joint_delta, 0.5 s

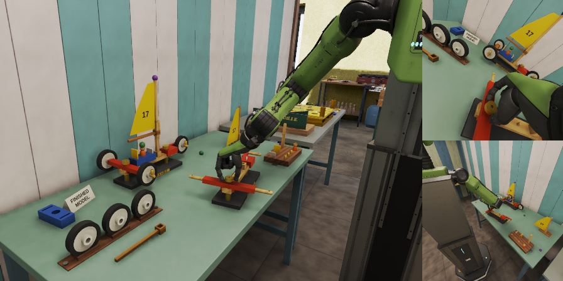R joints -29 42 115 -84 98, 278 -429 100, -1 1 -100, 24 -97 -2, 13, tips 3 26 125, 28 64 125, 6 45 67, -10 42 60. Torso joints 799. Base. Camera 915 113 493, -68 -67 -31, -71 70 3

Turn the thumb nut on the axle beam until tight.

R500500500500500487t514518499i494479495m500500502r500500502
